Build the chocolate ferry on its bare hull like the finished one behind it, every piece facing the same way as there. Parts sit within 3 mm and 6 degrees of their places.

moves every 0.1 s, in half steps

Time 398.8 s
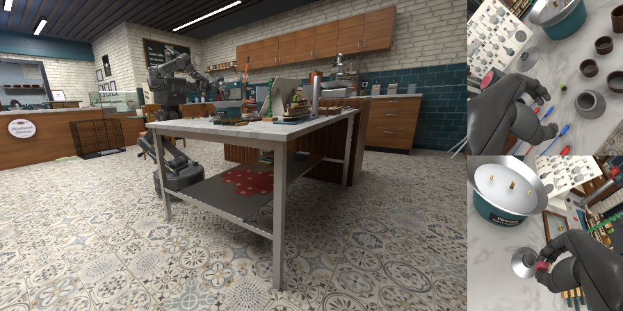C516 R454495580500600500595500532009t515535624i524560625m506559625r490543556l478542551e370457615 L480504744500600500453500588041t515481624i524425626m506425625r490460566l478461560e448467841

L511524463499560499500
L511526463499562499500
L511524463499560499500
L511526463500560500500e532514442
L511526463500560500500
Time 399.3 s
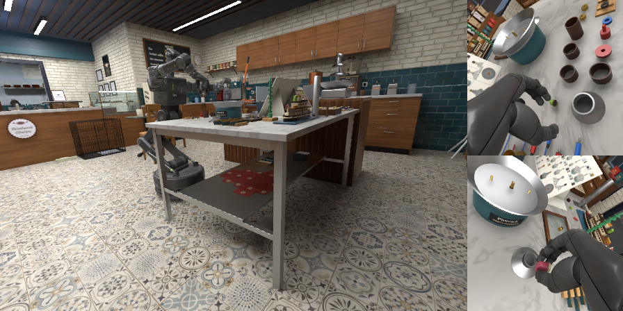C516 R454495580500600500595500532009t515535624i524560625m506559625r490543556l478542551e370457615 L483511734500600500504500600042t515482624i524425626m506425625r490460566l478461560e455471830

L511524463500562500500
L511524463499562499500
L511524463499560499500
L509526465499558499500
L508526469500556500500
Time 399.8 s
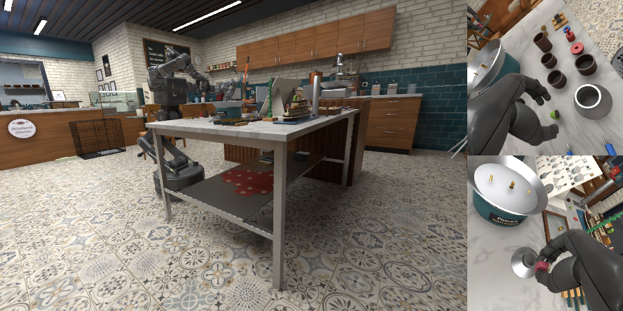C516 R454495580500600500595500532009t515535624i524560625m506559625r490543556l478542551e370457615 L486518725499600499553501585042t515482624i524425626m506425625r490460566l478461560e462476811

L507526476501550499500
R497496503 L505524483501540499500e508502438
R497496503 L501522490499526499500
L501520496499514499500
L500514500
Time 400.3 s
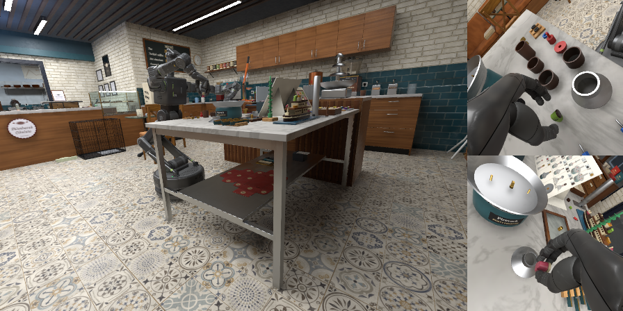C516 R454495580500600500595500532009t515535624i524560625m506559625r490543556l478542551e370457614 L487524721500600500573500569042t515482624i524425626m506425625r490460566l478461560e464478798

hold
hold
hold
L503508500t500495500i500506500m500505500
L506522497500498500500
L504536496t500495500i500506500m500505500
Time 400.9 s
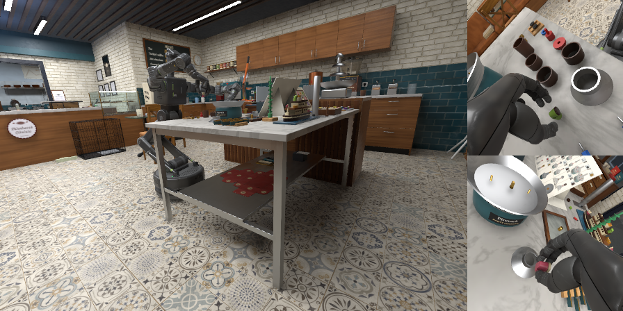C516 R454495580500600500595500532009t515535624i524560625m506559625r490543556l478542551e370457615 L488527720500600500572500569033t515478624i524430626m506429625r490460566l478461560e464480797

L501540499t500496500i500506500m500505500
L500534503t500496500i500506500m500505500
L500524503t500496500i500506500m500505500
Lt500496500i500506500m500505500
Lt500495500i500506500m500505500
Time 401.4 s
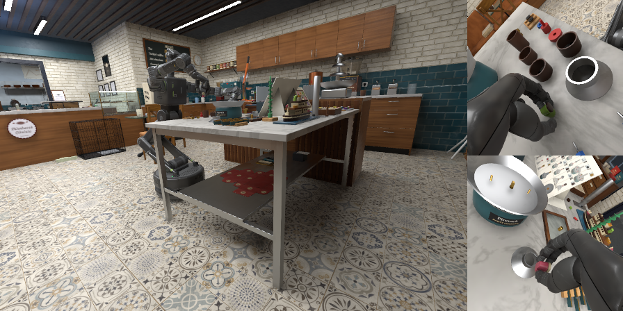C516 R454495580500600500595500532009t515535624i524560625m506559625r490543556l478542551e370457615 L489534720500600500572500569019t515472624i524439626m506437626r490460566l478461560e463483796

Lt500495500i500507500m500505500
Lt500495500i500507500m500505500
Lt499500500i500502499m500505500
Lm500506500
Lt501495499i499505499m500501499
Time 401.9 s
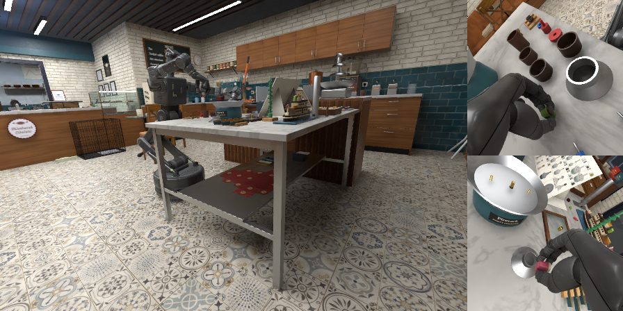C516 R454495580500600500595500532009t515535624i524560625m506559625r490543556l478542551e370457615 L489534720500600500572500569013t514471625i524444625m506443626r490460566l478461560e463483796

Lt501489497i499506499m500501498r500500498l501499498
Lt502487497i499507499m500502498r500500497
Rt502511497i498491497m500497499 Lr500500497l501500497
Lt502490498r500500497l501500497
Li498507497m500504498r500500497
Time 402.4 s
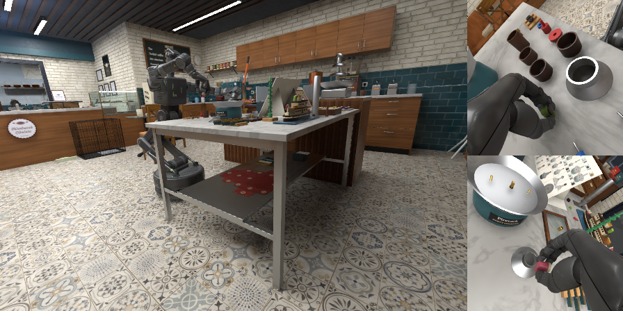C516 R454495580500600500595500532010t515535624i524559625m506559625r490543556l478542551e370457615 L489534720500600500572500569010t514468625i525445627m506442625r490460562l479461556e463483796

Lr500500497l500500498
L499500504r500500497l500500498
hold
Li498505498r500499497l500499498
hold
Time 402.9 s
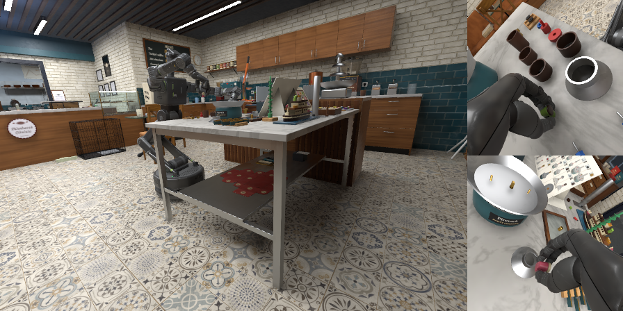C516 R454495580500600500595500532010t515535624i524559625m506559625r490543556l478542551e370457615 L489534720500600500572500569010t514469625i525445626m506442625r490460558l479460553e463483796

hold
R490496516500506500500 L499490504t503490497r500499499l500499499
R481496529500514500500 L497478503
R465496544500524500500 L499466501
R458496557500530500500 L499460501i498507498r500499499
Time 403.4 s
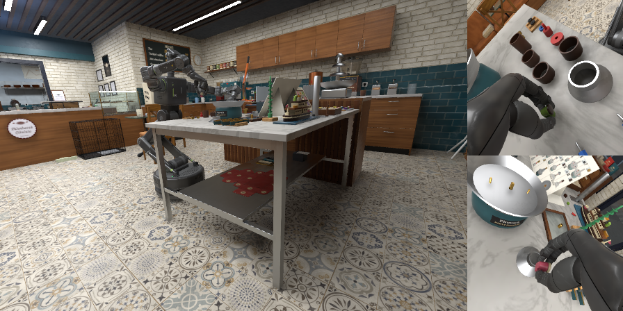C516 R449495586500600499598501521010t515535624i524559625m506559625r490543556l478542551e359457611 L489530720500600500572500569010t515468624i524444626m506442625r490458557l478459552e464482796

R452496570500536500500 L499452501e504474496
R445496586500542500500 L499432501e506464497
R436496594501548499500 L500414503e504456499
R431498603501552499500 L500398503
R431498603501552499500 L499390501
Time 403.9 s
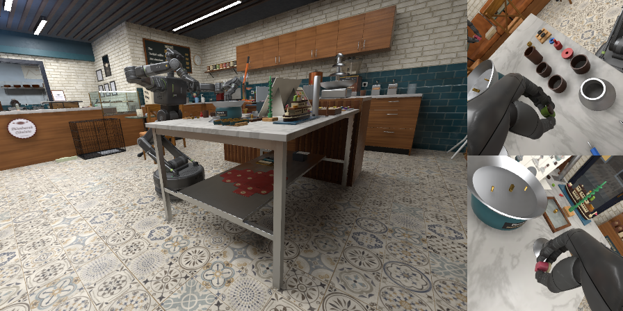C516 R434494607500600499598499482010t515535624i524559625m506559625r490543556l478542551e334457608 L489510720500600500572500569010t515468624i524444626m506442625r490458556l478459552e465473796

R439506591501548501500 L499400501
R452516573501540501500 L499418501
R471524547501526501500 L499442501
R485526524501512501500 L499462501
R496518510 L500480503
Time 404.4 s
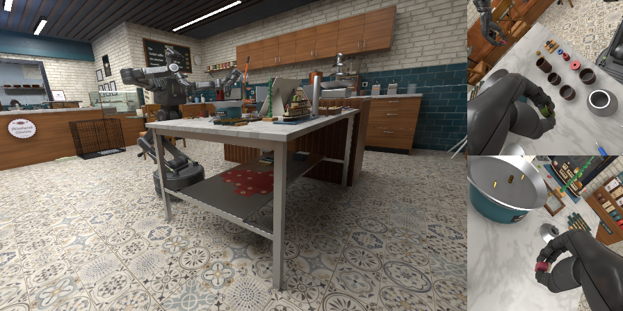C516 R425500619500600500591500458010t515535624i524559625m506559625r490543556l478542551e326459608 L488495720500600500572500569010t515468624i524444626m506442625r490458556l478459552e465465794

hold
hold
hold
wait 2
B499498502
B496495505
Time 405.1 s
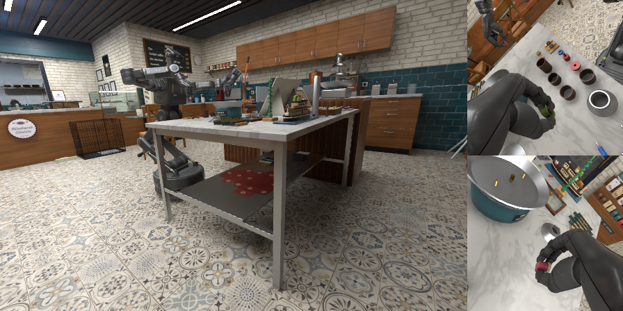C516 R425500619500600500591500459010t515535624i524559625m506559625r490543556l478542551e326459608 L488494720500600500572500569010t515468624i524444626m506442625r490458556l478459552e465465794

B493490508
L494496500501500499500 B491486511
B489482515
B486478519
B483474522
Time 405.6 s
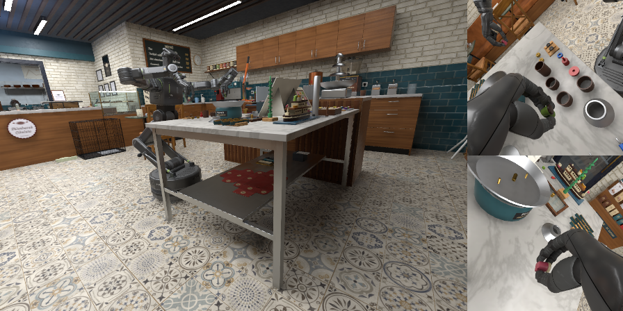C516 R423500618500600500593500464010t515535624i524559625m506559625r490543556l478542551e325459602 L480494722500600500568500573010t515468624i524444626m506442625r490458556l478459552e454465794

B481470525
B479467528
B477463531
B475459534
B473456537
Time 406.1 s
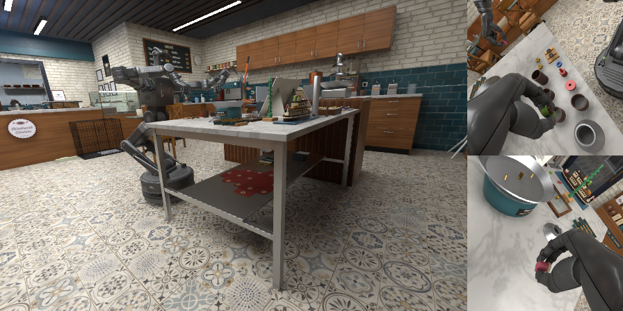C516 R418500614500600500597500474010t515535624i524559625m506559625r490543556l478542551e323459588 L464494724500600500560500580010t515468624i524444626m506442625r490458556l478459552e431465792

B471453540
B470450542
B469448543
B467446546
B465444548
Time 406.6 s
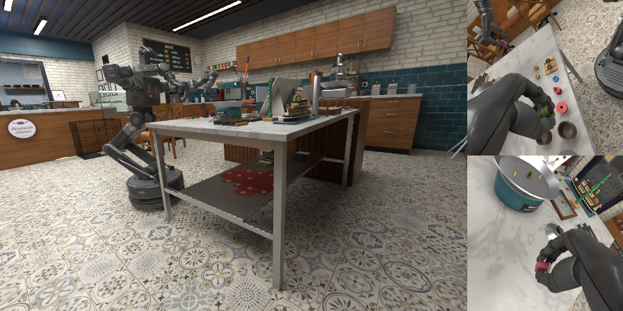C516 R412500607500600500600500490010t515535624i524559625m506559625r490543556l478542551e323459567 L440494723500600500546500589010t515468624i524444626m506442625r490458556l478459552e397465786

B464441550
B463439551
B463437552
B462436553
B462435554
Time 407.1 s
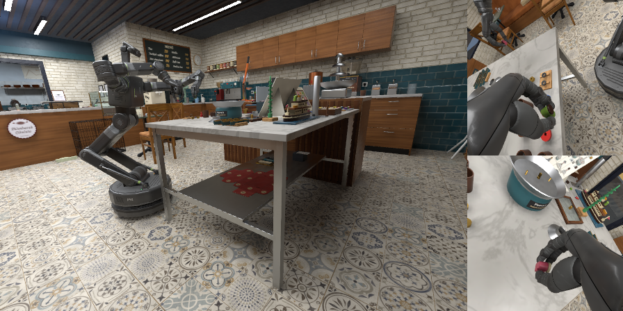C516 R407500598500600500600500509010t515535624i524559625m506559625r490543556l478542551e327459542 L412494717500600500528500596010t515468624i524444626m506442625r490458556l478459552e358465771

Lt501490498m500503499 B461435554
B461434555
B461434555
B460433556
B460433556
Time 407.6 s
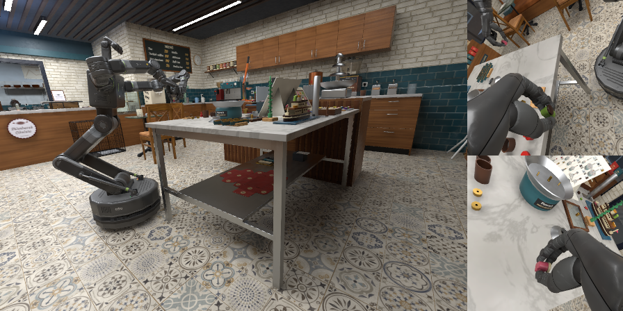C516 R403500588500600500596500529010t515535624i524559625m506559625r490543556l478542551e336459517 L384494706500600500508500600010t514468625i524444626m507442625r490458556l478459552e321465747

B461435555
B462436554
B462437552
B462437552
B464440551
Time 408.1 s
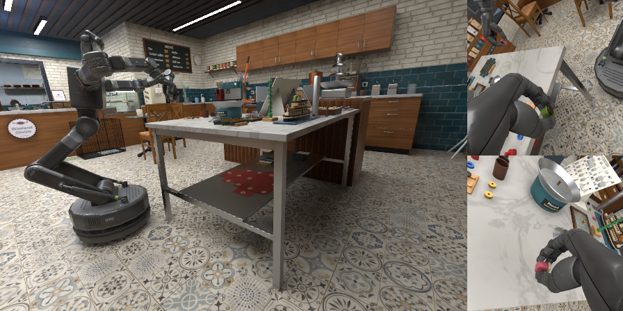C516 R402500577500600500588500547010t515535624i524559625m506559625r490543556l478542551e350459494 L359494689500600501488499599010t514468625i524444626m507442625r490458556l478459552e289465717

B465442549
B466444547
B468446545
B469448543
B470452541
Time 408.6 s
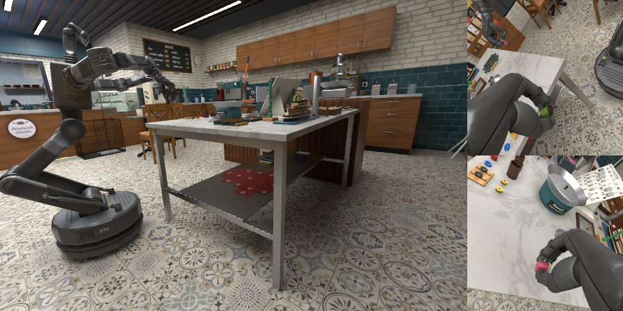C516 R402500568500600500579500562010t515535624i524559625m506559625r490543556l478542551e365459478 L342494671500600500472499596010t514468625i524444626m507442625r490458556l478459552e268465687

B471454539
B474458536
B476461532
Lt502490497i499506498 B478465529
B480468527
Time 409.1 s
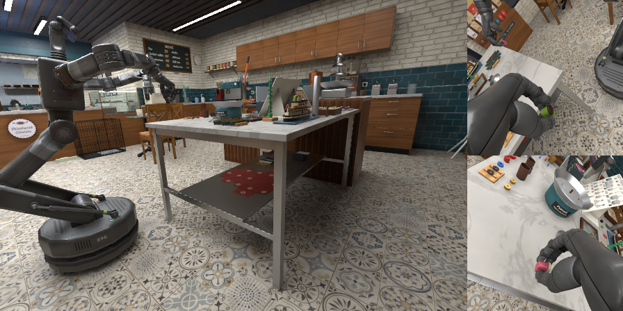C516 R403500562500600500571500571010t515535624i524559625m506559625r490543556l478542551e379459467 L331494656500600500460499592010t514468625i525444626m507442625r490458556l478459552e255465662

B482472525
B484475521
B487479517
B490484514
B492488511
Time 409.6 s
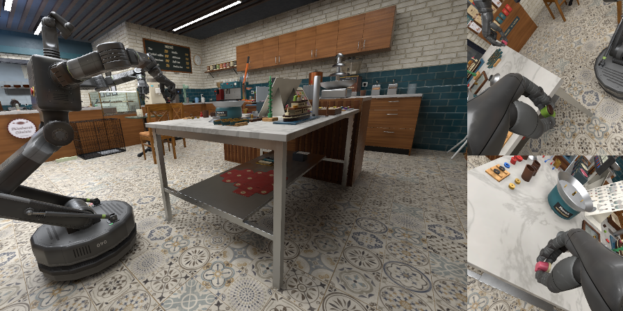C516 R404500558500600500566500575010t515535624i524559625m506559625r490543556l478542551e387459461 L326494648500600501454499589010t514468625i525445626m507442625r490458556l478459552e249465647

B494492507
B497496503
B499498501
B500496501
B500492502
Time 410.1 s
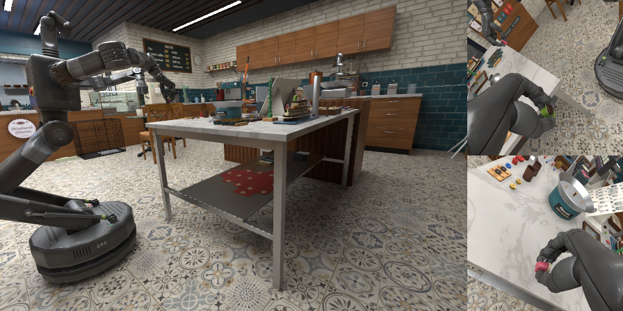C516 R405500558500600500565500576010t515535624i524559625m506559625r490543556l478542551e389459460 L325494647500600500453500588010t514468625i525445626m507442625r490458556l478459552e248465644

Lt503490497m499504498 B499488502
B498484502
B498481503
B498477504
B497473505
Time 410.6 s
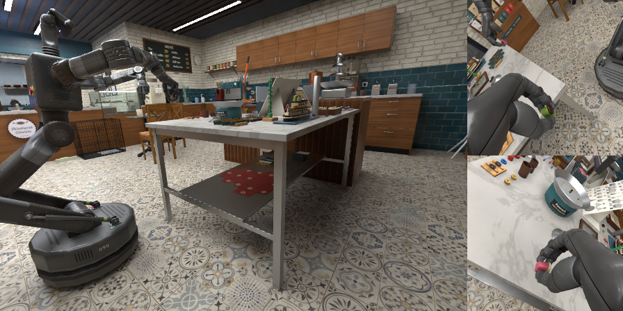C516 R411500552500600500564500577010t515535624i524559625m506559625r490543556l478542551e395459455 L331494640500600500452500588010t515468624i525444626m506442625r490458556l478459552e253465637

B497470505
B497466506
B497463506
B496460507
B496457508
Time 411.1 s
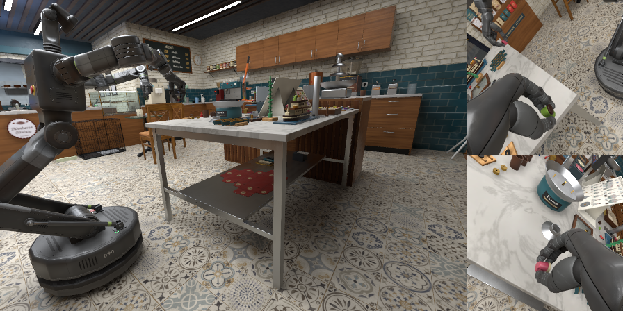C516 R424500542500600500562500578010t515535624i524559625m506559625r490543556l478542551e410459445 L342494628500600500450500587010t515468624i525444626m506442625r490458556l478459552e263465624

B495453508
B495450508
B495447509
B495445510
B495442510
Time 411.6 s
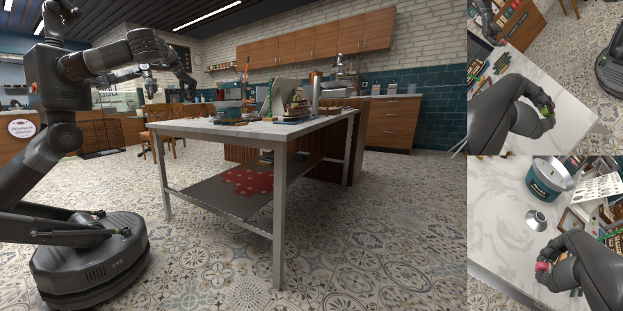C516 R443500528500600500559500580010t515535624i524559625m506559625r490543556l478542551e431459431 L357494611500600500447500585010t515468624i525444626m506442625r490458556l478459552e279465605

B495440510
Lm500503500 B494438511
R500498497 B494437511
B494434511
B494433511
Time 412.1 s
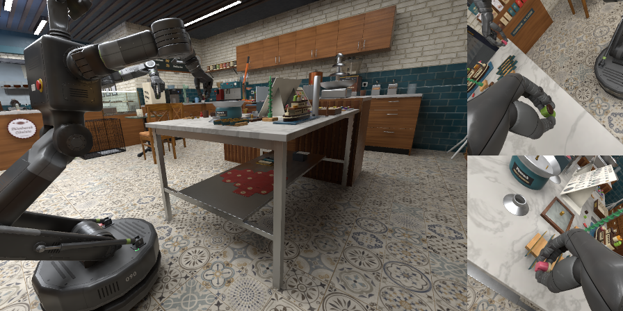C516 R466500511500600500556500583010t515535624i524559625m506559625r490543556l478542551e458459414 L377494591500600500444499583010t515468624i525444626m506442626r490458556l478459552e299465582

B494431512
B494430512
B494430512
B493429512
B493428513
